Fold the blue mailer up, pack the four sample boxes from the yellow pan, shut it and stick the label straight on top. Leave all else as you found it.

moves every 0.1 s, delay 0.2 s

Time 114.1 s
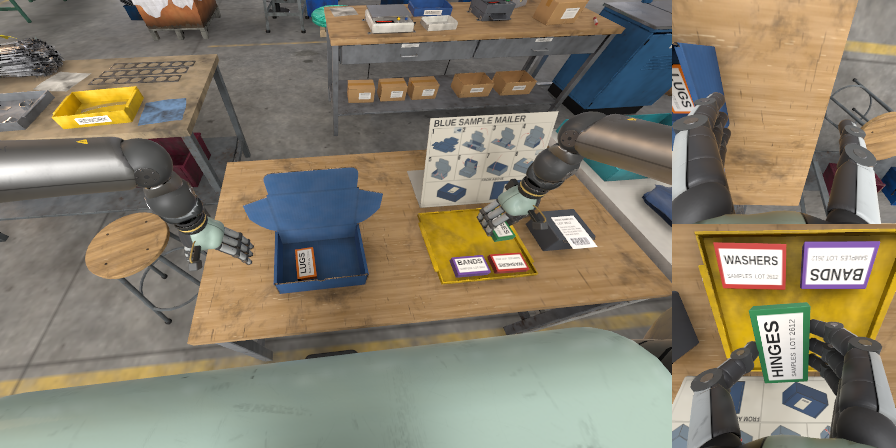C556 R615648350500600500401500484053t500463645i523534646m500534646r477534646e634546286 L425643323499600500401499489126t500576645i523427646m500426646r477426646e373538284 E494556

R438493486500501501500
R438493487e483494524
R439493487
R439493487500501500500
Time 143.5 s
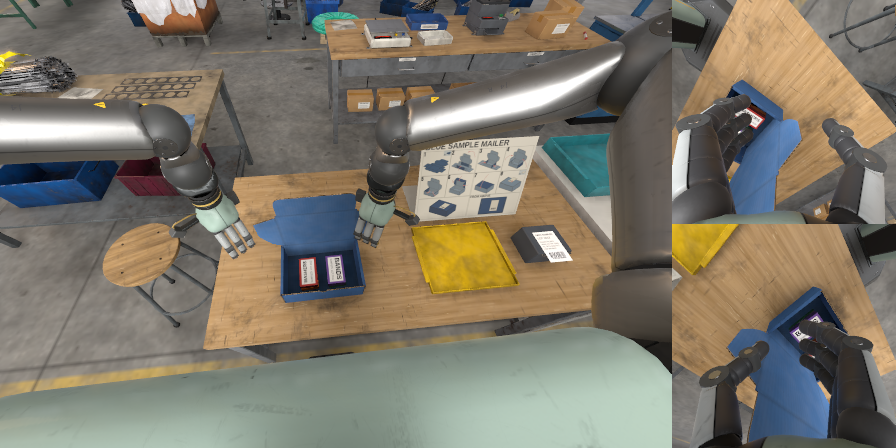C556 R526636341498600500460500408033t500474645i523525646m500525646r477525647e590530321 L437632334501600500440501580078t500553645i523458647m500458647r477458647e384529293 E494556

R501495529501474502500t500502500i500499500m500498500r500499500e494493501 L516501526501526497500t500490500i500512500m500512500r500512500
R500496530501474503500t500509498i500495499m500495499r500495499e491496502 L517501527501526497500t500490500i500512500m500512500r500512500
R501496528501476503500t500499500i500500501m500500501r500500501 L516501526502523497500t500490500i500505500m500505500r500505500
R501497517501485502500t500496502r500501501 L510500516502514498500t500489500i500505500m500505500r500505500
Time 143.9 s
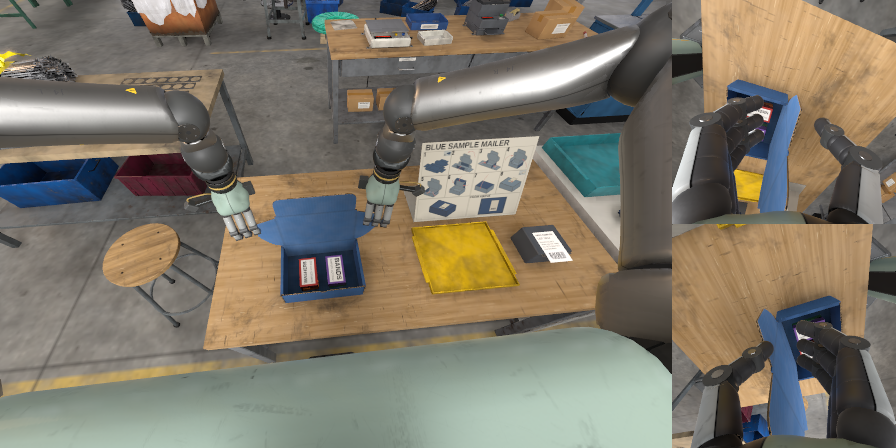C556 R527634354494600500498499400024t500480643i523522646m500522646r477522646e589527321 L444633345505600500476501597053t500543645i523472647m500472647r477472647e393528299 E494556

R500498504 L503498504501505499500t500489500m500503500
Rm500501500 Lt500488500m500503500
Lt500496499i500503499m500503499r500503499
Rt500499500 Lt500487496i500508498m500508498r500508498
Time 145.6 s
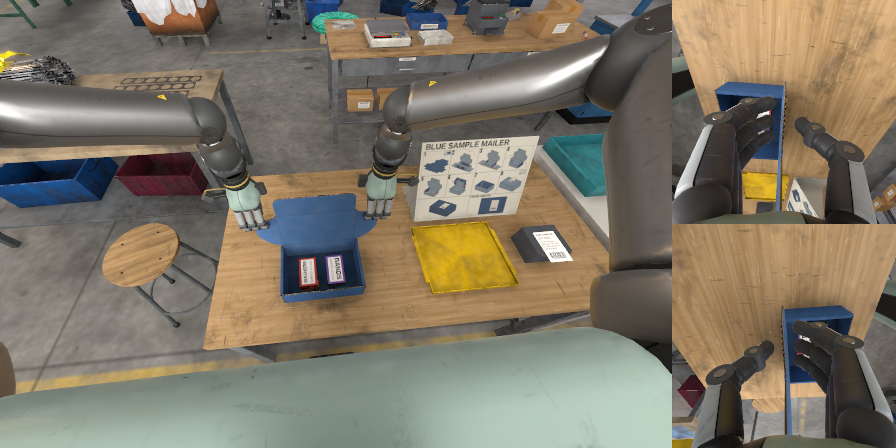C556 R526642358493600499511499401020t500480645i523518647m500518647r477518647e585533323 L447642349507600500489500599022t500521644i523482647m500482646r477482647e397534303 E494556

R499513498t500505500i500494500m500495500r500494500 L502513497t500496501i500506500m500504500r500505500
Rt500505500i500494500m500495500r500494500 L500504498t500496500i500506500m500505500r500505500
Rt500505500i500494500m500495500r500494500 Lt500495500i500506500r500505500
R500499498t500505500i500494500m500495500r500494500 Lt500495500i500506500m500505500r500505500
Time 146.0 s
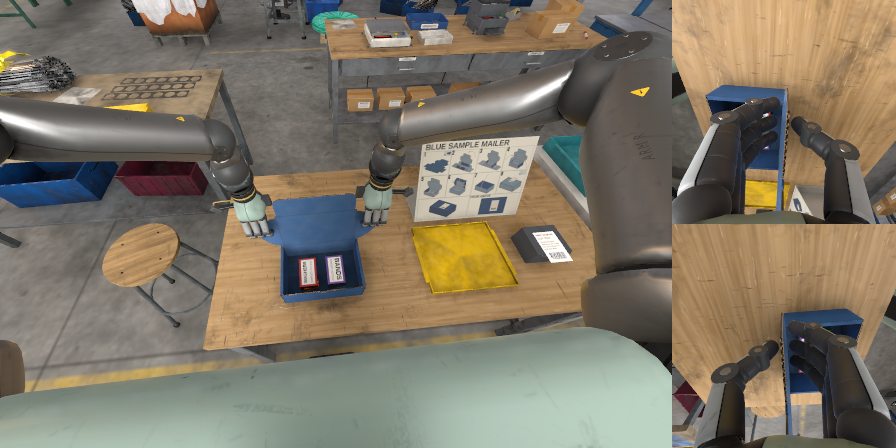C556 R526650358493600498511499401009t500486645i523511647m500512647r477512647e584537324 L448650349507600500489501599013t500517645i523488647m500486646r477488647e398538305 E494556

Rt500505500i500495500m500495500r500495500 Lt500495500i500505500m500505500r500505500
Rt500501499i500499499m500500499r500499499 Lt500495500m500505500r500505500
Rt500512494i500493496m500495497r500493496 Lt500500499i500501499m500505500
Rt500524486i500487493m500489494r500487493 Lt500493497i500505498m500502499r500503498
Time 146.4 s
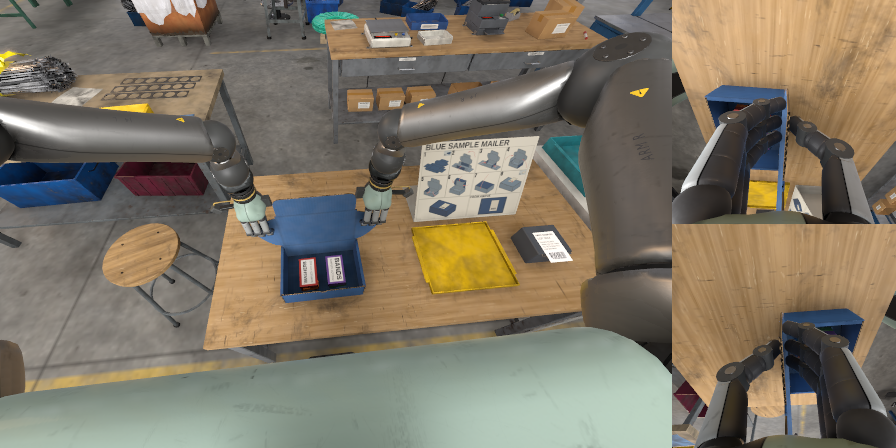C556 R526650358493600499511500401000t500489646i523507648m500507647r477507648e584537324 L448650349507600500489500599003t500512645i523494647m500492647r477493647e398538305 E494556

R500500499t500531480i500483491m500484492r500483491 Lt500481490i500511495m500507496r500509495
R500500499500502500500t500529481m500485493 L501500498500498500500t500471483i500517492m500513493r500515492
R500499495500512500500 L502500495500489500500t500470481i500518491m500514493r500516492
R500500491501522500500 L503499491500479500500m500514493r500517492
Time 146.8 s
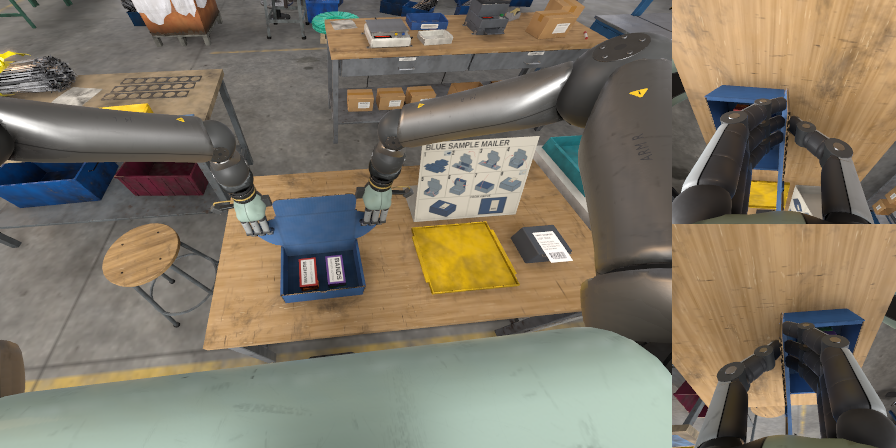C556 R526650358493600499511499401000t500492644i523506646m500506645r477506646e584537324 L448650349507600500488501599000t500510644i523495647m500494646r477495646e398538305 E494556

R499500489500526500500r500482491e505505499 L504500489500474500500r500517491
R498500488498527501500 L505500488499473499500
R497500488497527502500 L506500489498473498500
R496500488497526502500 L506500490498473497500e494506497
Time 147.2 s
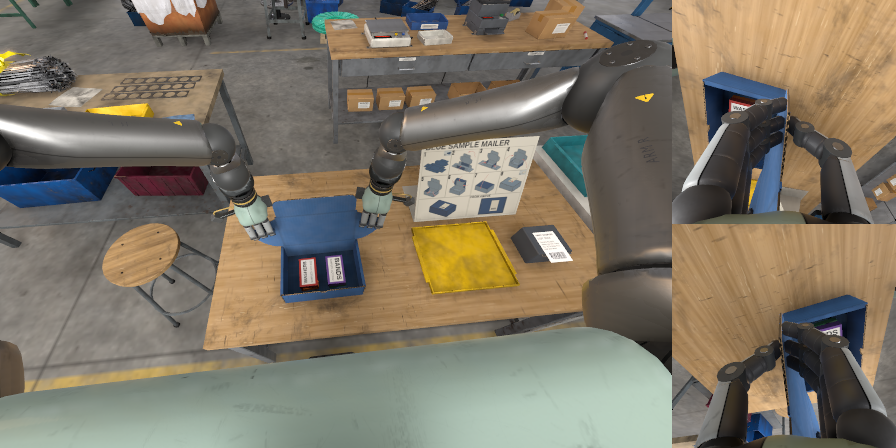C556 R526650355492600500479499402000t500492644i523505646m500506645r477507646e587539324 L449650346507600502458501591000t500510644i523496646m500495645r477494646e395541303 E494556

R495500489497527503500 L507500490497473495500
R494501489497527505500 L508500490497473495500
R494501489497526506500 L509501490499474494500
R493501488498526507500 L510501490500474493500
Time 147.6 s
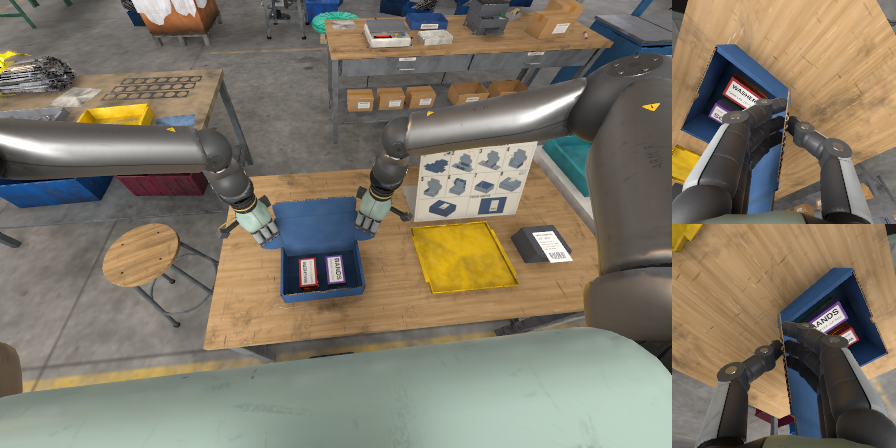C556 R524651350488599500442493419000t500492644i523505646m500506645r477507646e593544322 L451650342512599501426508566000t500509644i523496646m500495646r477494646e391544301 E494556

R492501488499526508500 L510502490501474492500
R492502489500525508500e516511493 L510502491502475492500e485511487
R491502489501525509500e516511491 L510502491504475491500e485510487
R491502489502525510500e518514490 L511503491505475491500e486514486
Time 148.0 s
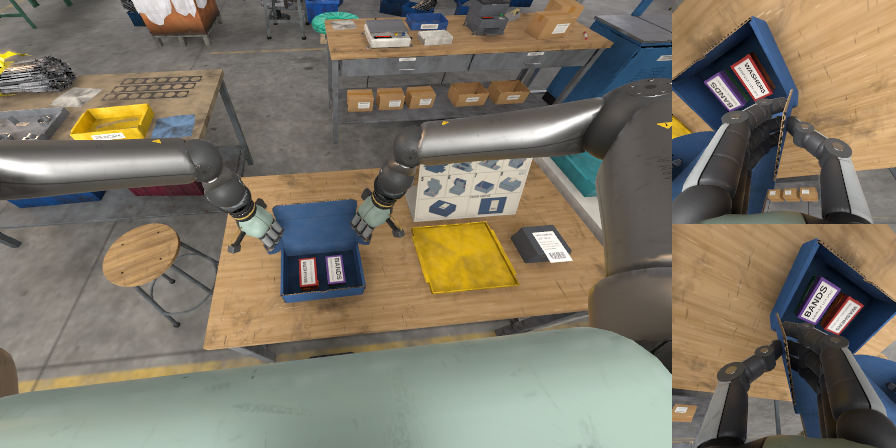C556 R521651346479598504416484448000t500492644i523506646m500506645r477506646e600549319 L455651338520598508407517532000t500509644i523496647m500495646r477495646e384549296 E494556

R491503490503524512500e520516487 L511503491506476490500e484517484
R492503490505522513500 L510504492508478489500e483518481
R495505489508515512500 L508506490510486490500
R497507487510507511500 L505508488512494492500t500473484i500519490r500518491
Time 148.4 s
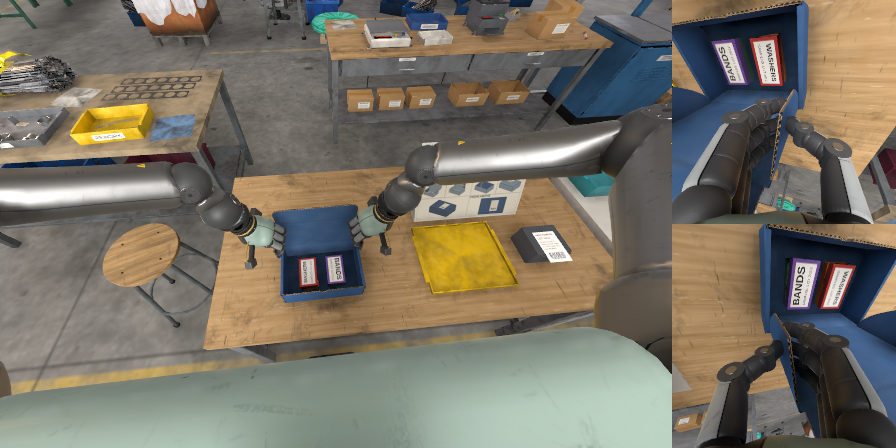C556 R518653342468593517406471480000t500492643i523507646m500507646r477506646e609555313 L459652336528593524404529498000t500509643i523495647m500494646r477495646e377556288 E494556

R500509486512501510500t500526483i500481491m500484492 L504510487514499493500
R501510486513498508500 L503512486515502495500
R501511486514498505500 L503513486516502498500
R501512486515499503500 L503514486516501500500i500521489m500515492r500517491
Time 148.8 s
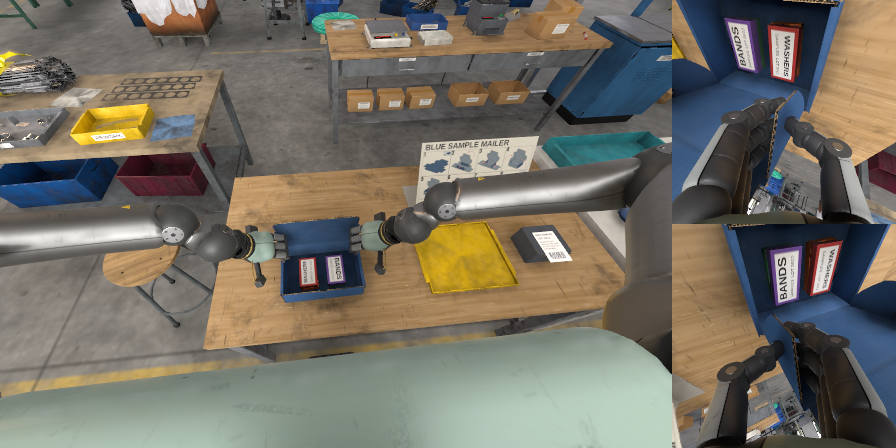C556 R517656338456583535410460484000t500493643i523507647m500507646r477506646e619564304 L461655331535583543409541496000t500508643i523494647m500494646r477495646e369564277 E494556

R501513486516499503500 L503515486516501501500
R501514486516499503500 L503516486516502502500
R501515487516499502500 L503517487517502502500
R501514489515500502500 L503516488516501502500i500522488
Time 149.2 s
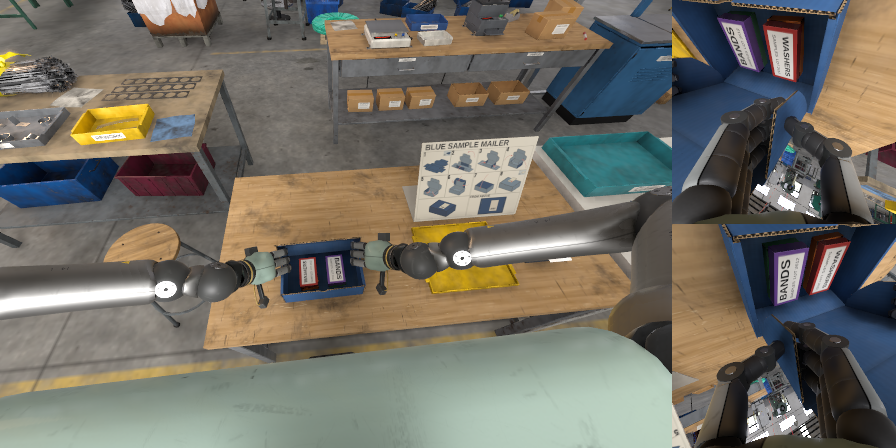C556 R517661333453571552412461474000t500493643i523507647m500507646r477506646e623576296 L462660327535571561409540506000t500508643i523494648m500494646r477495646e367576268 E494556

R501509493510500501500t500526484i500480489m500483491 L502510492510501502500
L501504496
R500500499 L501502499501501500500
hold
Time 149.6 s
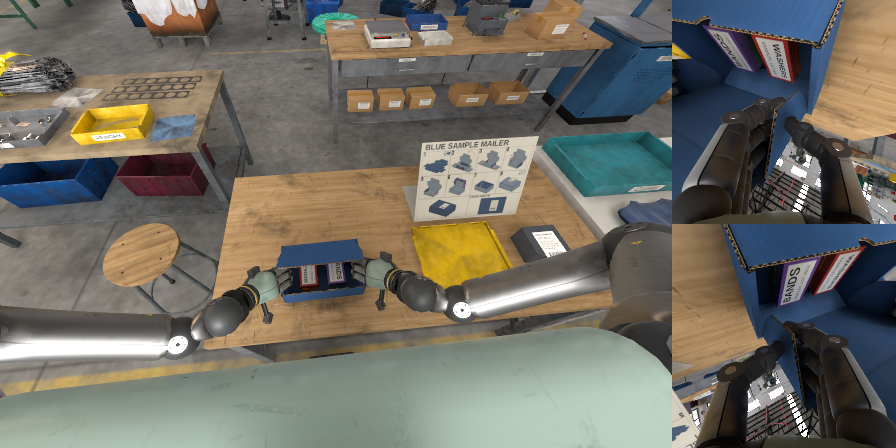C556 R518666330452560564412465468000t500493643i523507647m500507646r477506646e621586292 L462665324533560572408536513000t500508643i523494648m500494646r477495646e370586265 E494556

hold
L501501498t500480489i500517491m500512494r500513493
L501501498500500501500t500493497i500506497m500504498r500505498
Rt500525485 L501500498t500501500i500499500m500499500r500501500
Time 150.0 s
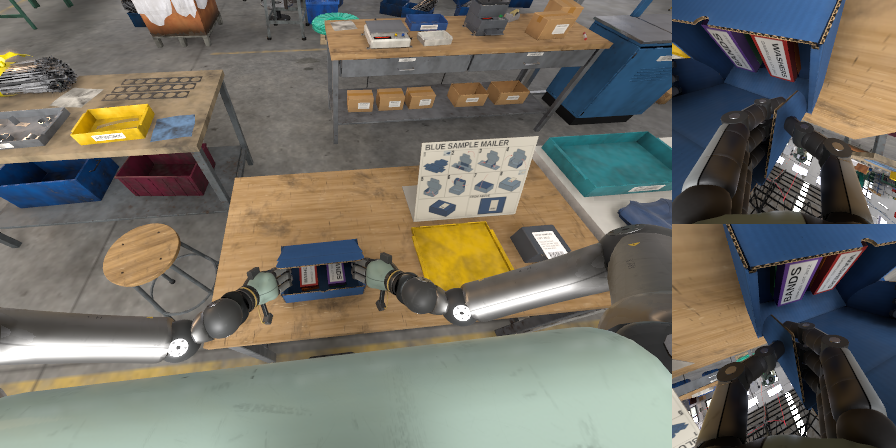C556 R518666330452560564412465467000t500493643i523507647m500507646r477506646e621586292 L461665323533560573408536513000t500508643i523494647m500494646r477495646e370586265 E494556

L501500497500501502500r500500499
Li500499500r500500499
L501499496500500501500t500501500m500499500r500499500
L501491489500500502500t500502500i500497500m500497500r500497500
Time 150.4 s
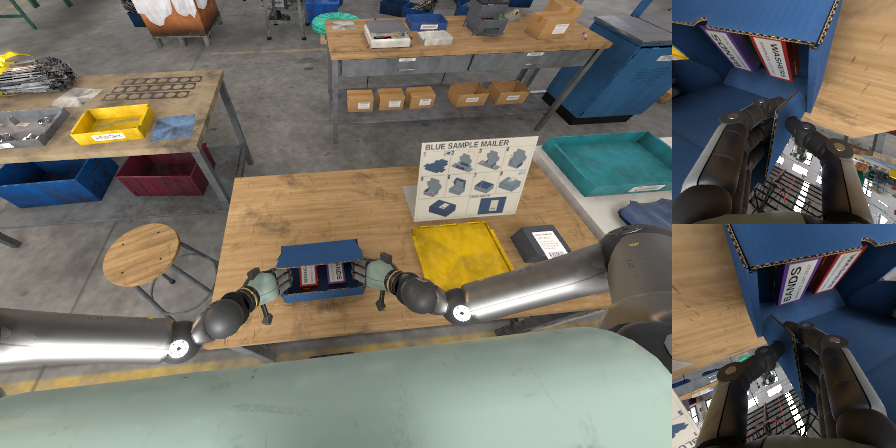C556 R518666330452560564412465467000t500493643i523507647m500507646r477506646e621586292 L461665323532561573407534512001t500511644i523492648m500492646r477493647e370586265 E494556

L502482481499501503500t500507500i500492499m500492500r500491500
L502478477499501504500t500512500i500488499m500489500r500488500
L499479478500502503500t500517500i500487499m500488500r500487500
L481487484501505500500t500515500i500489500m500490500r500490500e480479468
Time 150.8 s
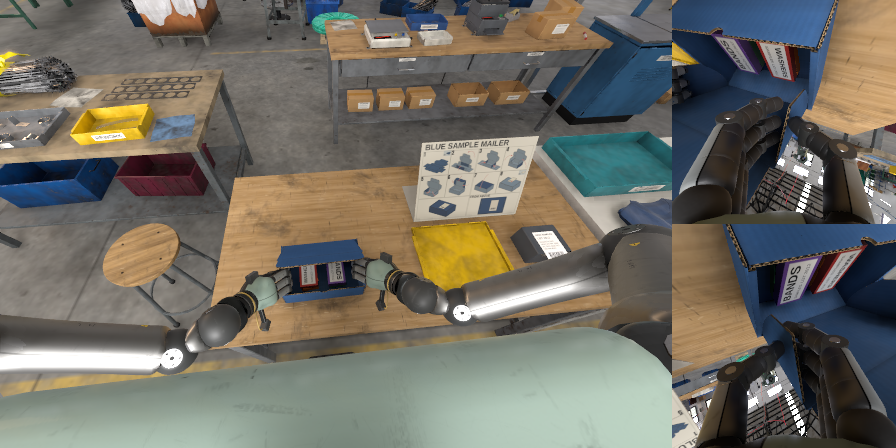C556 R518665330452560564412465467000t500493643i523507647m500507646r477506646e621586292 L462659316530563572406531513014t500518644i523486647m500486646r477486646e368586262 E494556

L463493490501507497500t500507500e470458453
L458494492497507495500t500500501i500497500
L464493493492505495500t500496500
L481489496486500497500
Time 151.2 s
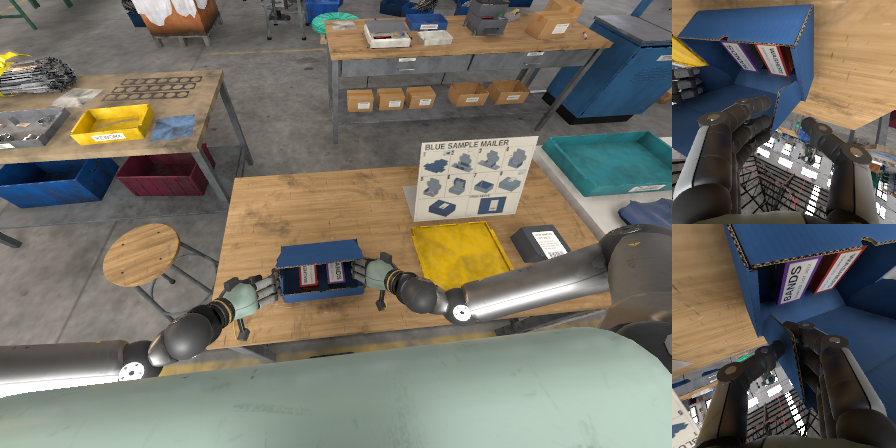C556 R518666330452560564412465467000t500493643i523507647m500507646r477506647e621586292 L450654311538563568408533521036t500530645i523476647m500476646r477476647e358571245 E494556

L497484499481496498500t500498500
Rt500524486i500480489 L503481501478494500500
L502481501477493501500
L501480502477492501500
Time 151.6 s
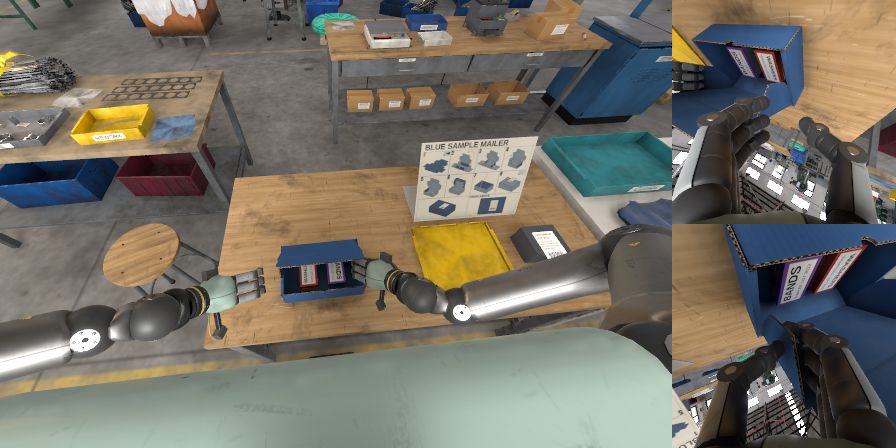C556 R518666330452560564412464467000t500493643i523507647m500507646r477506647e621586292 L446648310539577551409541508033t500526645i523475647m500476646r477476647e355560241 E494556

L501479502475492501500
L502477502472491501500e513480554
L503476502471490501500e516477552
L503476501470491501500
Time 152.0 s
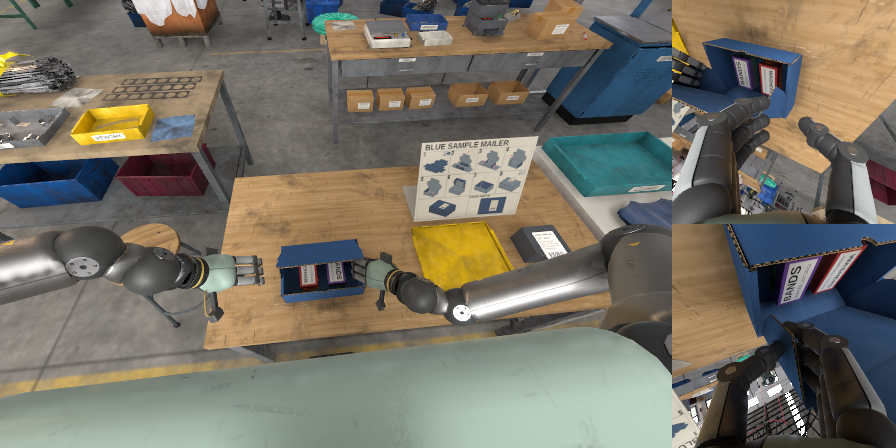C556 R518666330452560564412465467000t500493643i523507647m500507646r477506647e621586292 L447640309534591524410539482033t500526645i523475647m500476646r477476647e359554259 E494556

L504476500469491501500
R499500499 L506477501471491500500e523482538
L518482503477492500500e524486538
L533489505486495501500e528493540
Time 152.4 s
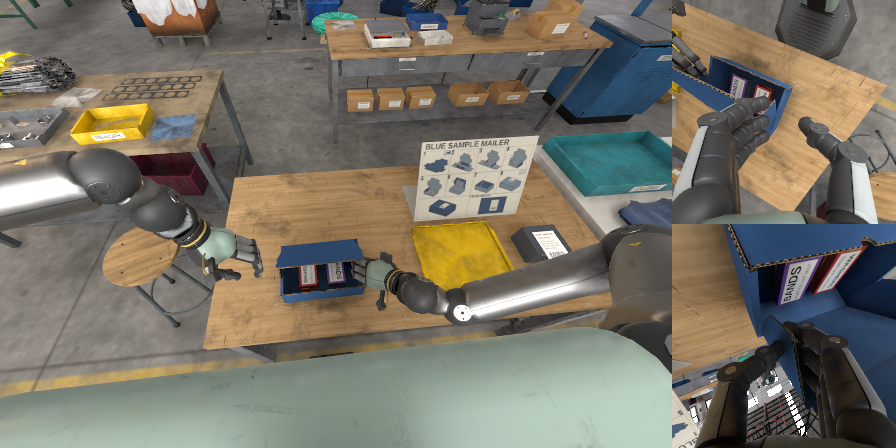C556 R518666330452560564412465467000t500493643i523507647m500507646r477506647e620586292 L448630308533593487414524456033t500526645i523475647m500476646r477476647e367546276 E494556

L544495505492498501500e532499541
L550497506495499500500
L551499506496499500500
Rt500523487i500479488m500482490r500481490 L551500506497499500500
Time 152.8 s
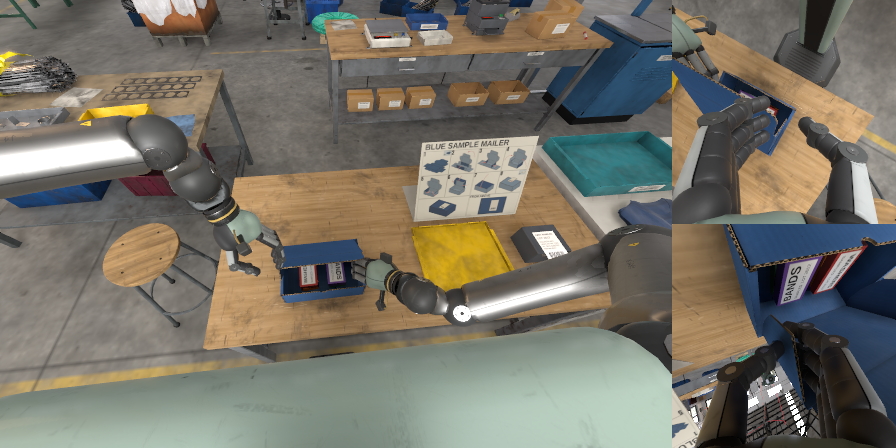C556 R518666330452560564412464467000t500493643i523507647m500507646r477506647e620586292 L466628311533591474416516448033t500526645i523475647m500476646r477476647e380545293 E494556

L542504503497499500500
L529510498498499500500
L518515494499499500500e516510509
L510519491499500499500e509510505
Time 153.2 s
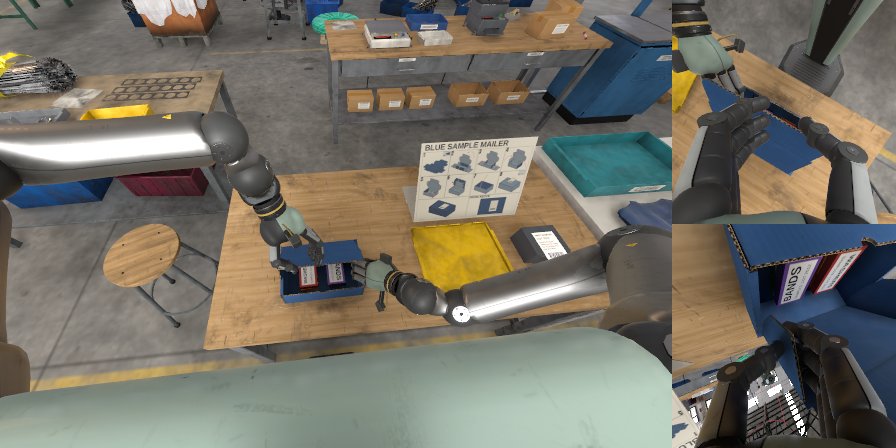C556 R517666329452560564413464467000t500492643i523506647m500507646r477506647e620586292 L484630312533589469416512447033t500526645i523475647m500476646r477476647e395549305 E494556

L505515493
hold
Lm500498501r500498501
Lm500497501
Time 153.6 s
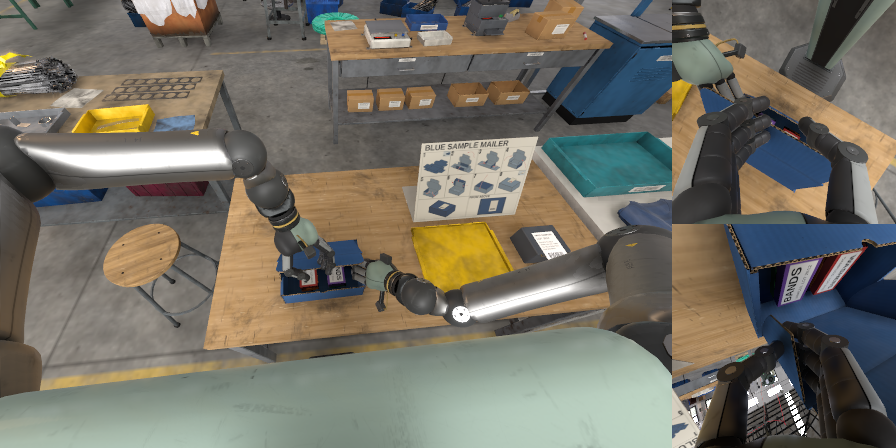C556 R518666330452560564412465467000t500492643i523506647m500507646r477506647e620587292 L488636310533589468416513447031t500526645i523475647m500478646r477477646e398552306 E494556

Rt500521489i500481490m500484492r500483491
R499499499t500510496i500491496m500492497r500492497 Lm500496501r500497501
R500499498500499500500t500499500i500501500m500500501r500500501
R500498498500499499500m500501500r500501500 Lm500495501
R500498497 Lr500498501
R500499497500500499500t500500499i500501500m500501499r500500499 Lm500494502
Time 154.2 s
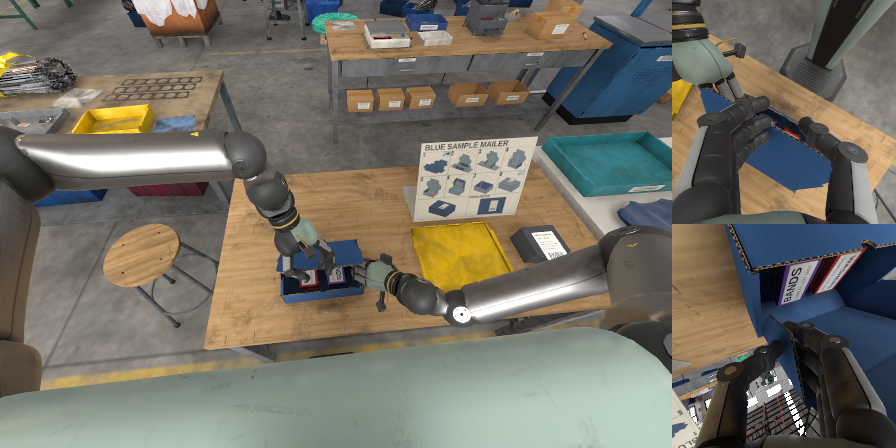C556 R518666329452560564412465466000t500490644i523508647m500508647r477508648e620586292 L488636310534589468416513447031t500526645i523475647m500478646r477475647e397552306 E494556

R500499497t500500499i500502499m500502499r500502499
R501493491500499498500t500495500i500507500m500506500r500506499e507502492 L499501500500499501500m500493502
R502485483500499497500t500490500i500511500m500509500r500511499e512502485
R503479480500499497500t500484500i500513500m500512501r500513500 Lm500492502
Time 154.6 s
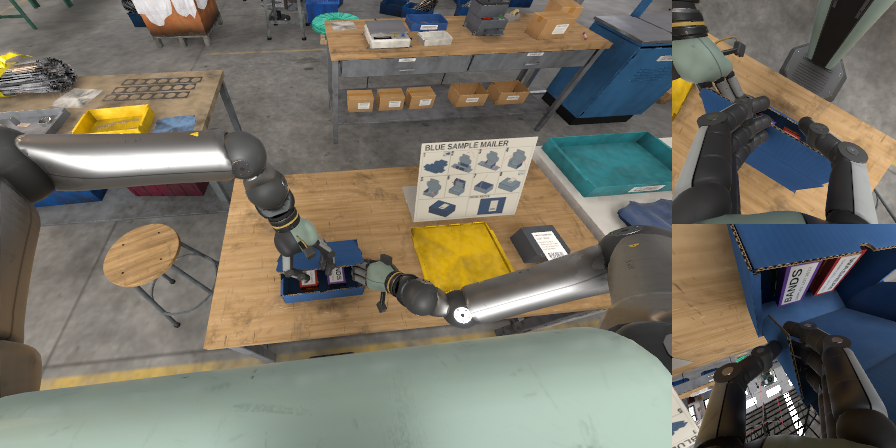C556 R518665327453561563412467466006t500487644i523510646m500510646r477510646e622586290 L488635309533589468416512447031t500526645i523475647m500478646r477474647e398552306 E494556

R504478480501499497500t500481500i500513500m500513501r500513501 L499500501
R515485486501497499500t500486500i500512500m500513500r500512500 Lr500501500
R530491495500494502500t500489500i500512500m500512500r500512500 Lm500492502
R538496503499492504500t500492501i500511500m500511500r500511500 Lr500502499
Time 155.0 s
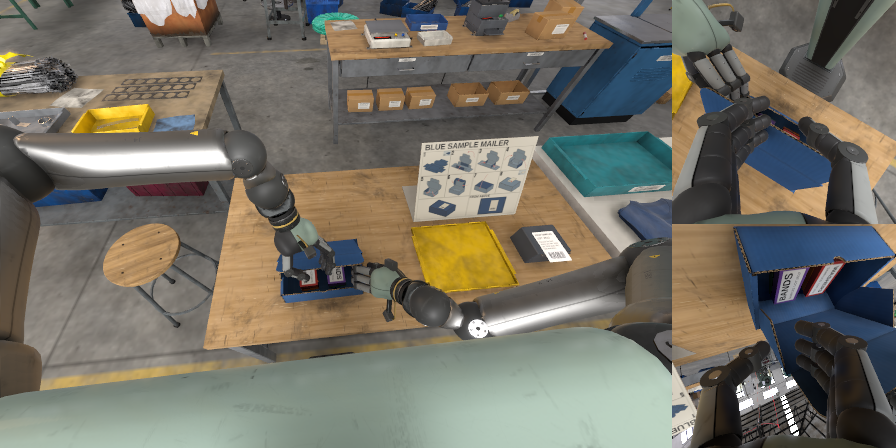C556 R522656320453563562412470463037t500470644i523525647m500525647r477525647e628583284 L488635309533589468416512446032t500526645i523475647m500477647r477474647e398552307 E494556

R539501508497491506500 Lm500492501
R527506514489492506500t500498500 Lm500491501r500502499
R511510521481494505500 Lr500502500
R501512527477496504500 L501507496503500500500r500502500
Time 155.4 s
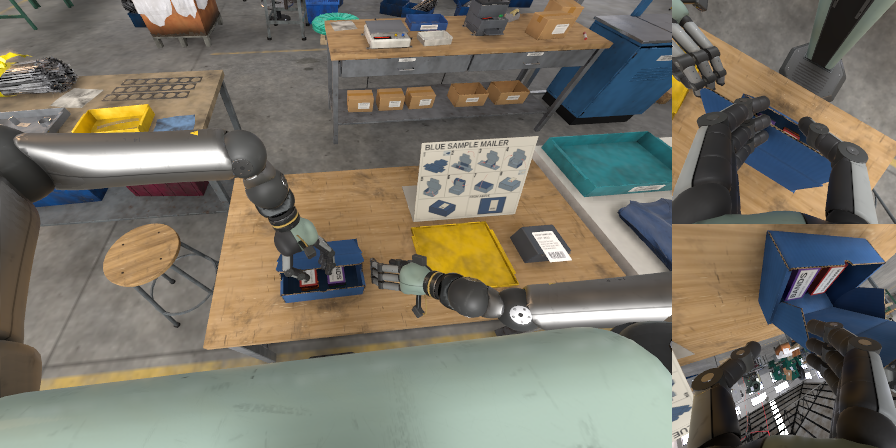C556 R536657323441563551419461455055t500463645i523535647m500535647r477535647e639566272 L488635310533589468416512446032t500526645i523475647m500476646r477475646e397552307 E494556

R498513529475496504500 L504515489506500501500
R497513528475496504500 L506519483508500501500
R495513526475496504500 L507519481509500501500
R483510521479496507500 L508519482508500501500r500502500
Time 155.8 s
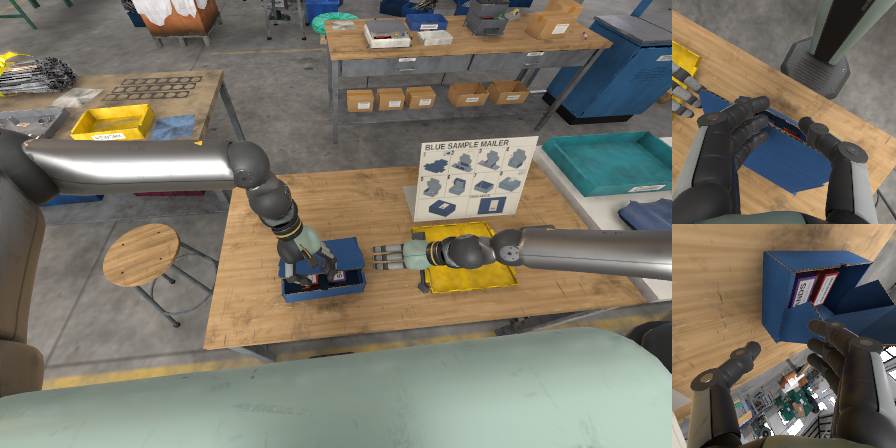C556 R537663334434572522425441469055t500463645i523535647m500535647r477536647e634565283 L490641305532591475416516448036t500526645i523475647m500473647r477476646e398555306 E494556

R469507516484496512500 L509521484506500501500m500499501
R459508511487497516500 L509521485506500500500m500505500e511513504
R457508507489498517500 L508522486506500500500m500506499r500499500
R470510500493498511500 L508522487505500501500m500505499
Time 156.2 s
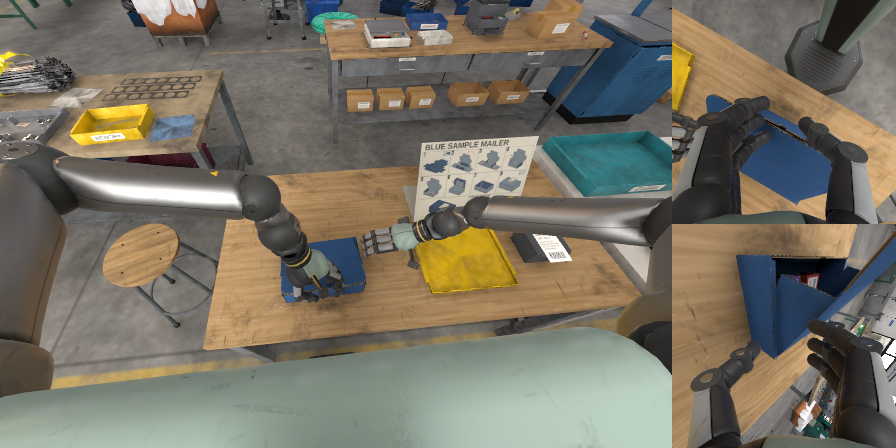C556 R524667341421562499439422483055t500463645i523536647m500535647r477536647e622572297 L494650299531594485416520449039t500526645i523475647m500470648r477478646e402561307 E494556

R488514493497499504500 L509523488505500501500m500503499r500498501
R498511493 L509523490506500500500r500498501
Rt500495501 L509524491506500500500r500497501
R499505494t500491502 L507525493505500501500
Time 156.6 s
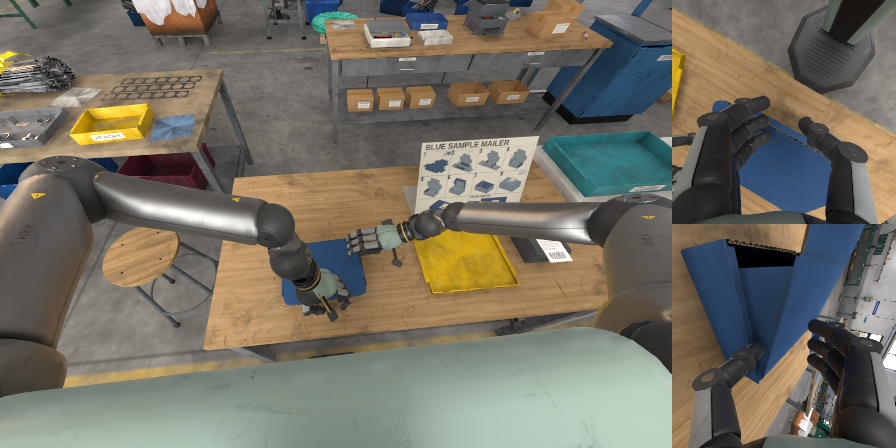C556 R517670342416553494448416488048t500470643i523536647m500535647r477536647e616579301 L498660295530595493416523451034t500526645i523475647m500475647r477477646e407569309 E494556

Rt500489503 L506526494504500501500
Rt500487503 L506525496503500500500e510516499
Rt500486503 L505525496503501500500
Rt500484502 L503517497r500498500
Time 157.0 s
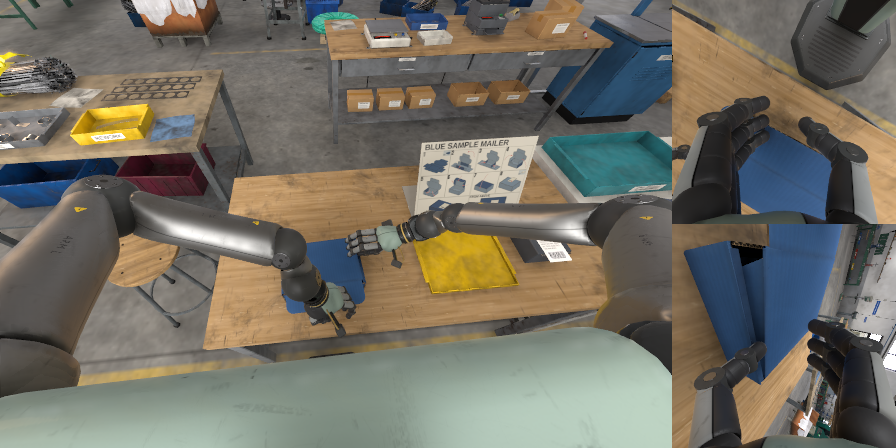C556 R517670342416554494447416487048t500470644i523536647m500535647r477536647e616579301 L501672293529596499416525452034t500526645i523475647m500475647r477476647e412577308 E494556

Rt500483502 L501506498
Rt500482502 L499501499
Rt500480502
Rt500479502
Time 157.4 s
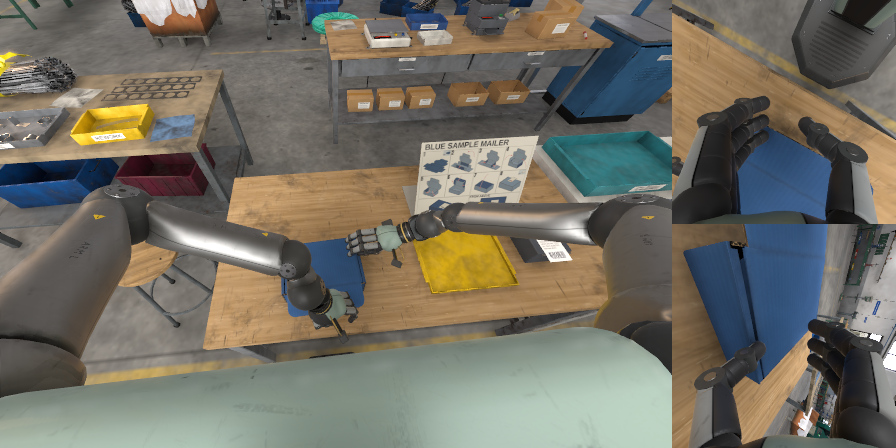C556 R517670342416554494447416487049t500469644i523536647m500535647r477536647e616579301 L502676292529596501415526453034t500526645i523475647m500475647r477475646e414580308 E494556

Rt500479501
Rt500478501 L500502500501500500500r500500501
Rt500477501 L502511501504500500500
Rt500476501 L503518501506500500500
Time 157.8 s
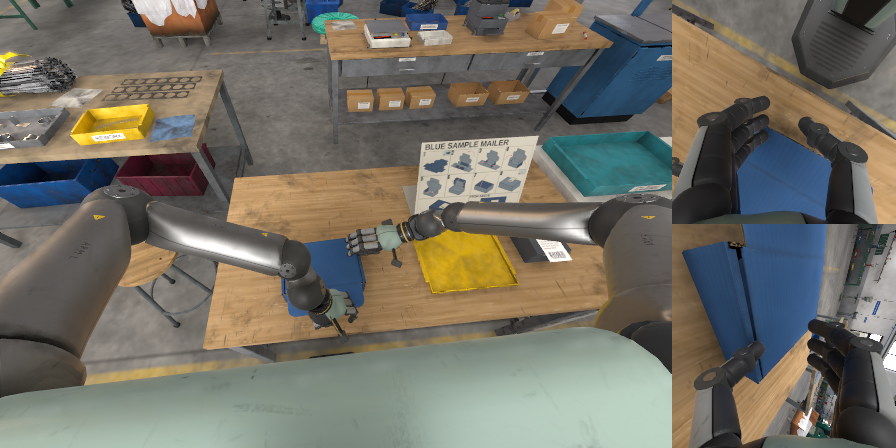C556 R517670342416554494447416487050t500467644i523536647m500535647r477536647e616578301 L502677292529596501415526453034t500526645i523475647m500475647r477475646e414580308 E494556

L503519500505501503500
Rt500475500 L503517500502502507500
Rt500475500 L502515500499503511500
Rt500474500 L501512500497503513500
